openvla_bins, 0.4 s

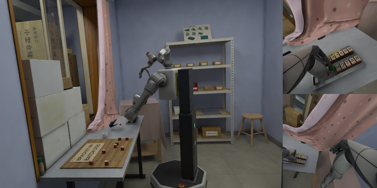R 42 -198 2149, 7 99 14, -90 0 43, 104, tips 9 -10 133, 25 112 135, 7 113 135, -11 113 131. L -79 249 2065, 31 89 33, 95 -28 -12, 8, tips 16 -35 134, 17 -68 135, 7 -49 67, -11 -46 60. Base. Camera 598, -7 -99 -14

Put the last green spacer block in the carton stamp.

128 128 128 128 128 128 255 128 128 128 128 128 128 128 128 128 128 128 128 128 135 129 128 128 128 0 128 128 127 128 128 128 128 128 128 128 128 128 128 128 128
